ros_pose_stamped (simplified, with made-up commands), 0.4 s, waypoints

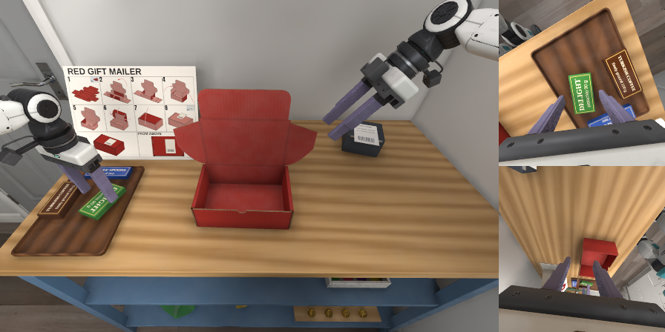R 603 -200 1070, 4 56 -83, -100 5 -1, 55. L 536 414 901, 0 0 -100, 33 94 0, 84. Base. Head 0 44. Camera 152 0 1371, 72 0 -69, 0 -100 0
right_pose: {position: {x: 0.6031, y: -0.1999, z: 1.0698}, orientation: {x: -0.661, y: 0.691, z: 0.199, w: 0.216}}
right_gripper: {position: 0.0554}
left_pose: {position: {x: 0.5360, y: 0.4137, z: 0.9007}, orientation: {x: -0.169, y: -0.986, z: 0.000, w: 0.002}}
left_gripper: {position: 0.0844}
base: {forward: 0.0000, left: 0.0000, turn_left: 0.000}
head: {pan: 0.001, tilt: 0.767}

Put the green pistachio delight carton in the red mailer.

right_pose: {position: {x: 0.6034, y: -0.1999, z: 1.0696}, orientation: {x: -0.661, y: 0.691, z: 0.198, w: 0.216}}
left_pose: {position: {x: 0.5367, y: 0.4138, z: 0.8718}, orientation: {x: -0.173, y: -0.985, z: 0.000, w: 0.002}}
base: {forward: -0.0001, left: 0.0001, turn_left: 0.001}
